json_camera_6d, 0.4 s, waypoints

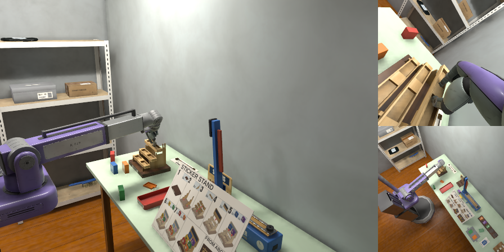R -216 105 1738, 18 89 43, -51 -28 81, 8, tips 16 26 122, 16 65 123, 7 33 70, -8 28 64, -17 31 57. Base. Camera 797, 1 -95 -31
{"arm": {"position": [-0.216, 0.105, 1.738], "rotation": [-0.839, 0.368, -0.401, -0.512, -0.284, 0.810], "gripper": 0.008, "thumb": [0.016, 0.026, 0.122], "index": [0.016, 0.065, 0.123], "middle": [0.007, 0.033, 0.070], "ring": [-0.008, 0.028, 0.064], "little": [-0.017, 0.031, 0.057]}, "base": [0.000, 0.000, 0.000]}

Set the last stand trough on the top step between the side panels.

{"arm": {"position": [-0.210, 0.108, 1.743], "rotation": [-0.835, 0.363, -0.414, -0.520, -0.274, 0.809], "gripper": 0.000, "thumb": [0.018, 0.050, 0.113], "index": [0.020, 0.039, 0.115], "middle": [0.007, 0.033, 0.070], "ring": [-0.008, 0.028, 0.063], "little": [-0.016, 0.031, 0.058]}, "base": [0.000, 0.000, 0.000]}
